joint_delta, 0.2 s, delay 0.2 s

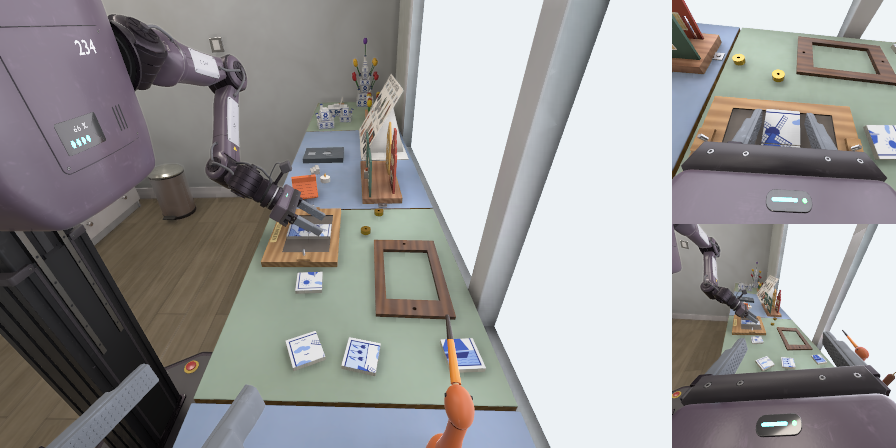R joints 21 106 -73 112 40 63 -119, 364 -301 249, 33 94 -7, 91 -30 29, 110. L joints 45 73 -119 127 56 -43 -125, 396 255 46, 82 0 -58, 0 -100 -1, 62. Torso joints 707. Base. Camera 494 -423 482, -6 84 -54, 100 5 -4

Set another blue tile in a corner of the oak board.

R500499501499499500500500 L526434550505472398498507 B500500500
